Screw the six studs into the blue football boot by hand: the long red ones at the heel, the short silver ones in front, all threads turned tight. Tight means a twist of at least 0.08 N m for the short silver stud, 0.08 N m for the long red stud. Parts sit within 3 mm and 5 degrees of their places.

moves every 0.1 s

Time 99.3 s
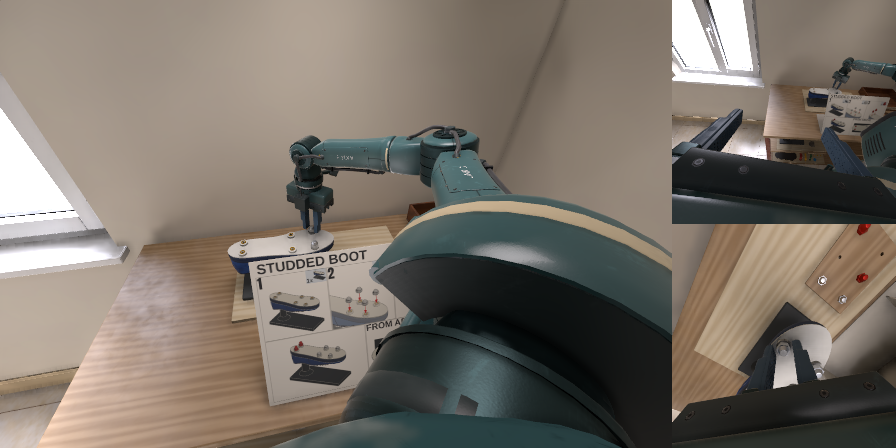C539 R484618394500600500588500453024e545548353 L406509203484545588598514510110e414553125 E446538

R499500500500446500500e501497499
R499500500500446500500
R500500500500446501500
R501501500501446500500
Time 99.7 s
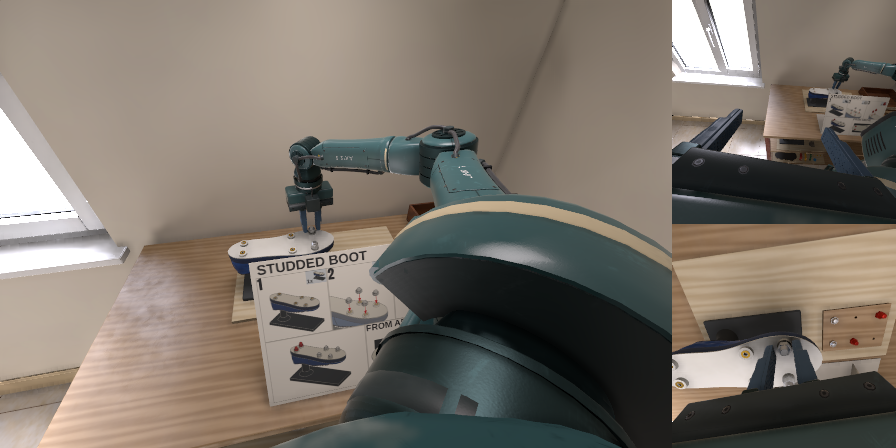C539 R484618393500600500591500541024e545548353 L406509203484545588598514510110e415554125 E446538

R500500500501446500500
R500499500500445500500
R500500500500446500500
R500500500500447501500
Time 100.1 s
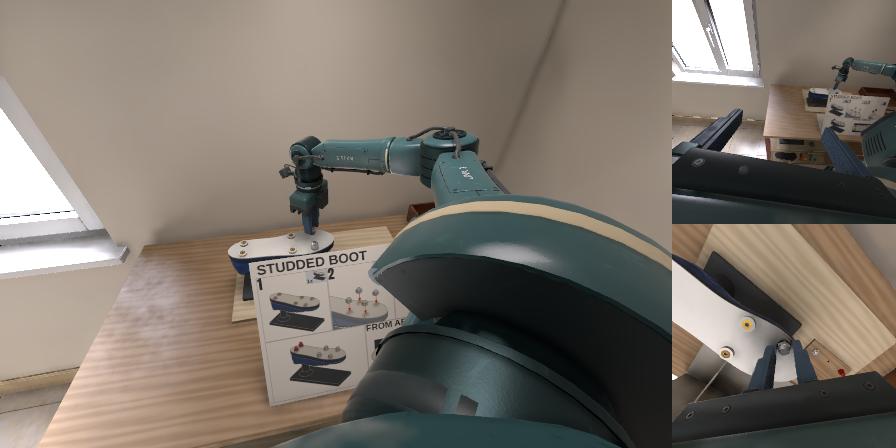C539 R484618394500600500535500594024e545548353 L406509203484545588598514510110e414554125 E446538

R500500500500445501500e501497500
R500500500501446500500
R500500500501446500500
R500500500500446500500
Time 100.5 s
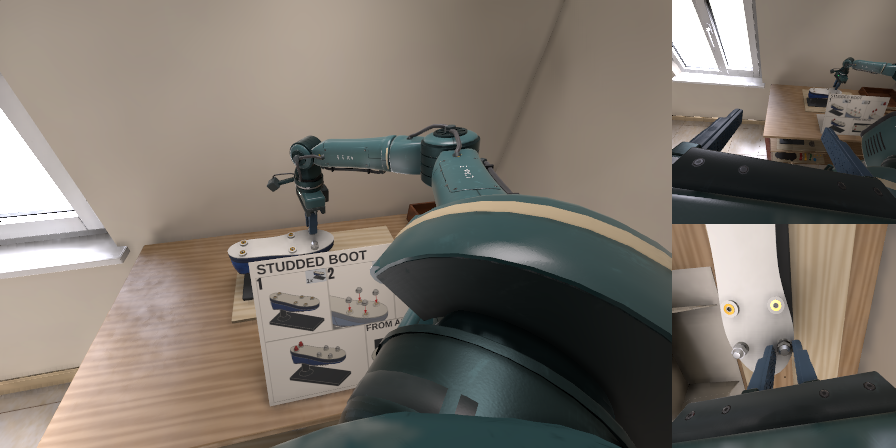C539 R484618393500600500456500590024e546547353 L406509203484545588598514510110e414554125 E446538

R500500500500446500500
R500500500501445500500
R500500500501446500500
R500500500500446500500
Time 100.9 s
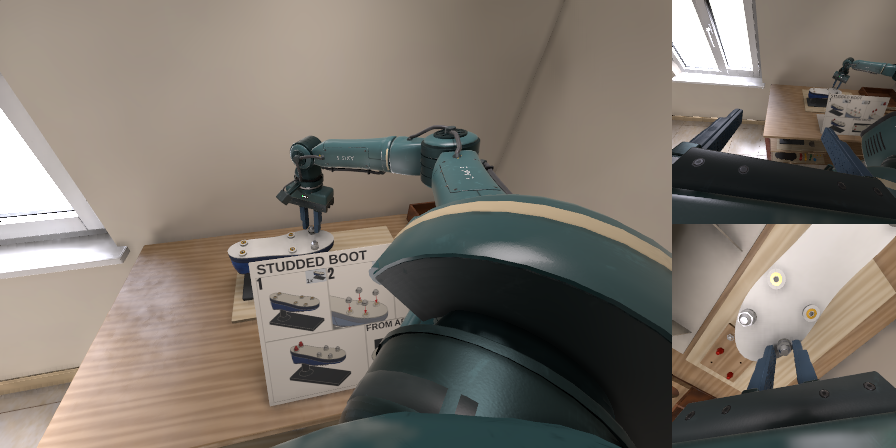C539 R484618393500600500405500530024e546548353 L406509203484545588598514510110e414554125 E446538

R500500500500446500500e498497501
R500500500500445500500
R500500500501446501500
R500500500500454501500
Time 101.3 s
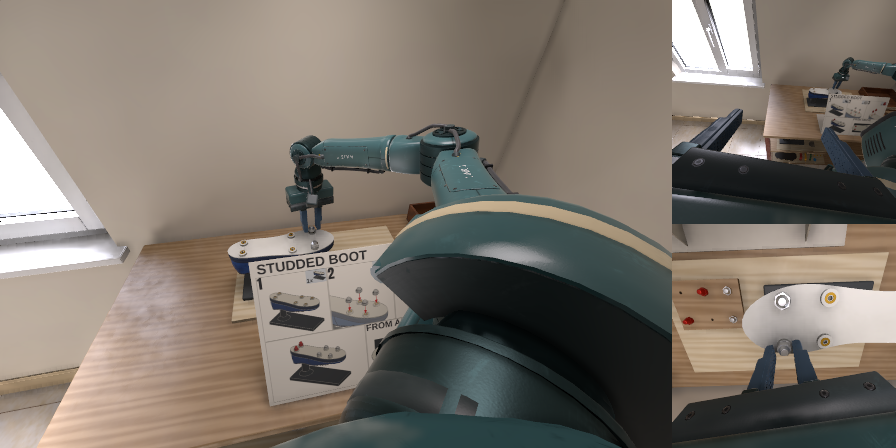C539 R484618393500600500412500452024e545547353 L406509203484545588598514510110e414554125 E446538

R500500500500475500500
hold
hold
hold
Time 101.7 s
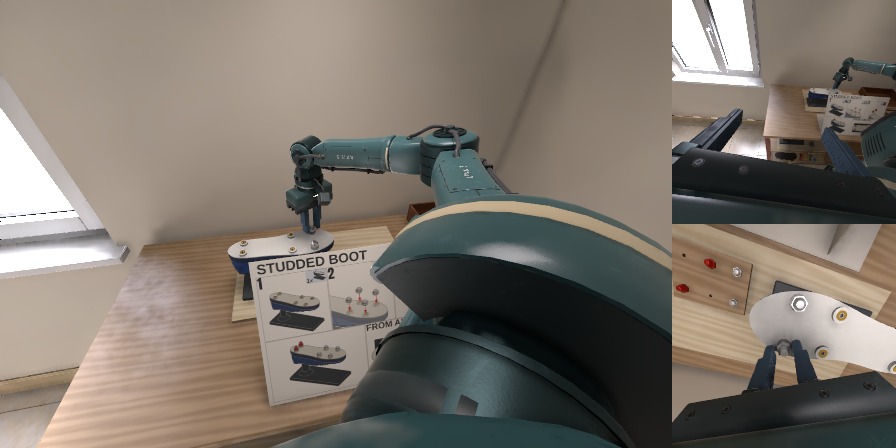C539 R484618393500600500425500434024e545547353 L406509203484545588598514510110e414554125 E446538

R500500500500500500484
hold
hold
hold
